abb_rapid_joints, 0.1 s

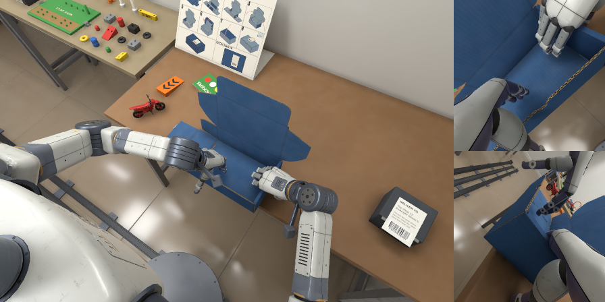R joints 16 32 -18 101 74 -75 -75, 493 -156 801, 27 15 -95, -5 99 14, 72, tips 14 2 124, 21 89 125, 4 89 125, -12 90 121, -28 91 108. L joints 44 21 -68 118 30 -101 67, 411 6 837, -24 4 -97, -96 15 25, 96, tips 15 12 123, 21 -105 124, 4 -106 125, -12 -107 121, -28 -103 103. Torso joints 685. Base. Camera 177 -250 1588, 40 31 -86, 55 -83 -5
T_ROB_R: MoveAbsJ [15.6,31.6,-18.4,101.4,73.5,-75.3,-75.1], vmax, fine, tool0;
T_ROB_R: g_MoveTo 72.3;
T_ROB_R: Set_thumb [13.8,1.9,124.2];
T_ROB_R: Set_index [21.3,89.0,125.5];
T_ROB_R: Set_middle [3.9,89.4,125.4];
T_ROB_R: Set_ring [-12.2,90.0,121.4];
T_ROB_R: Set_little [-27.8,91.5,108.5];
T_ROB_L: MoveAbsJ [44.2,21.0,-68.4,117.6,29.8,-101.1,66.5], vmax, fine, tool0;
T_ROB_L: g_MoveTo 96.0;
T_ROB_L: Set_thumb [15.1,12.3,123.0];
T_ROB_L: Set_index [21.1,-105.0,124.5];
T_ROB_L: Set_middle [3.9,-106.1,125.4];
T_ROB_L: Set_ring [-12.2,-106.6,121.4];
T_ROB_L: Set_little [-27.7,-103.0,103.0];
Set_torso [685.5];
Set_base [0.0,0.0,0.0];

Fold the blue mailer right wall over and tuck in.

T_ROB_R: MoveAbsJ [15.5,31.6,-18.1,101.2,74.0,-75.4,-75.1], vmax, fine, tool0;
T_ROB_R: g_MoveTo 73.6;
T_ROB_R: Set_thumb [17.8,0.9,124.2];
T_ROB_R: Set_index [21.3,89.2,125.7];
T_ROB_R: Set_middle [3.9,89.0,125.6];
T_ROB_R: Set_ring [-12.1,89.4,121.8];
T_ROB_R: Set_little [-28.6,91.0,108.9];
T_ROB_L: MoveAbsJ [44.7,21.1,-68.0,118.5,30.2,-102.0,66.5], vmax, fine, tool0;
T_ROB_L: Set_thumb [15.2,11.9,123.0];
T_ROB_L: Set_index [21.0,-106.0,124.4];
T_ROB_L: Set_middle [4.1,-106.2,125.3];
T_ROB_L: Set_ring [-12.1,-106.3,121.7];
T_ROB_L: Set_little [-28.2,-104.5,102.2];
Set_base [0.0,-0.1,0.0];
